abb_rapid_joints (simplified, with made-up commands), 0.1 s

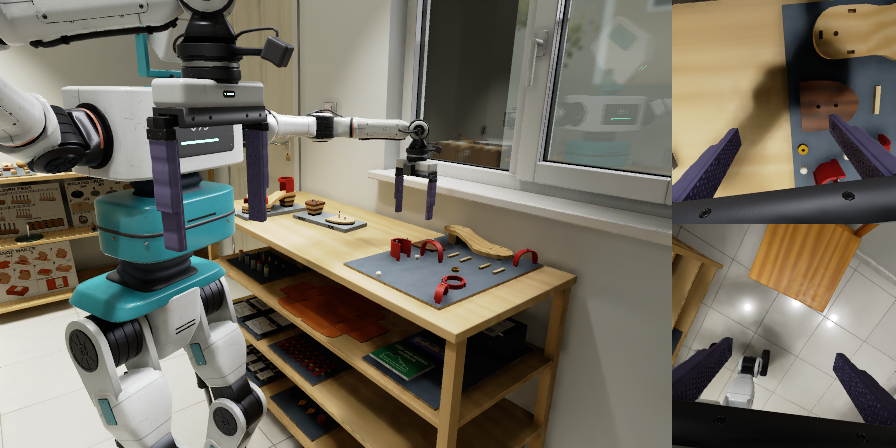R joints 128 48 -109 93 -65 99 -138, 459 -276 319, 0 0 -100, 0 -100 0, 128. L joints 51 84 -49 64 -94 90 50, 368 673 113, 0 -1 -100, 95 -32 0, 112. Torso joints 369. Base. Camera 836 -664 472, -47 84 -28, 87 49 1
T_ROB_R: MoveAbsJ [128.0,48.5,-109.5,92.9,-65.2,98.7,-137.9], v10, fine, tool0;
T_ROB_R: g_MoveTo 128.0;
T_ROB_L: MoveAbsJ [50.8,83.9,-49.1,64.3,-94.0,90.1,50.1], v10, fine, tool0;
T_ROB_L: g_MoveTo 111.7;
Set_torso [369.0];
Set_base [0.0,0.0,0.0];

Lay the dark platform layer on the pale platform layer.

T_ROB_R: MoveAbsJ [128.5,48.9,-109.3,93.5,-65.0,98.9,-137.7], v300, fine, tool0;
T_ROB_L: MoveAbsJ [50.6,84.3,-49.1,64.7,-93.7,90.0,50.3], v500, fine, tool0;
Set_base [32.4,-0.4,-3.5];
